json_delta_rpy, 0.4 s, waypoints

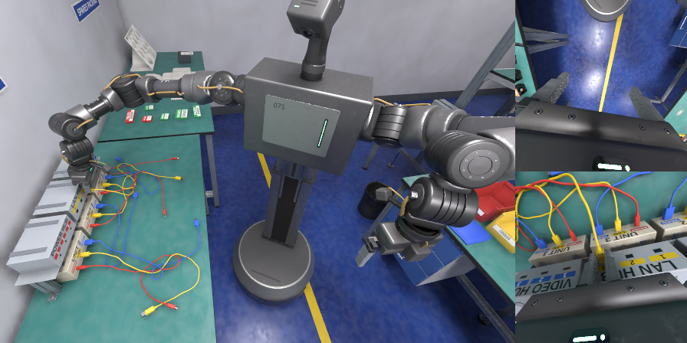R 392 -737 142, 13 -19 -97, 84 55 0, 14. L 402 291 382, 0 0 -100, -49 87 0, 110. Camera 735 77 883, -67 -22 -71, -35 93 5

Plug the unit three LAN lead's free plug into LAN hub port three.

{"right": {"position": {"x": -2.4, "y": 1.7, "z": 0.7}, "rotation": {"roll": 0.3, "pitch": 0.3, "yaw": 0.0}, "grip": 0.34}, "left": {"position": {"x": -0.8, "y": 0.6, "z": 0.1}, "rotation": {"roll": 0.0, "pitch": 0.0, "yaw": -0.1}}}
